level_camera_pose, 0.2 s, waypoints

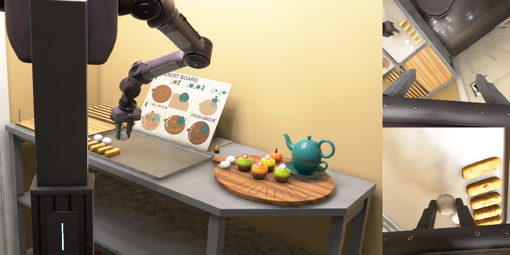R -239 602 1842, -14 97 19, -80 0 -60, 35. L -612 73 1822, 0 100 0, -99 0 -16, 110. Base. Camera 665, 2 29 96, 100 -5 0
R440650711486597519420500440035 L347518706500600500401500484110 B500500500

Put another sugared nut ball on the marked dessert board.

R461649697485597519419500441030
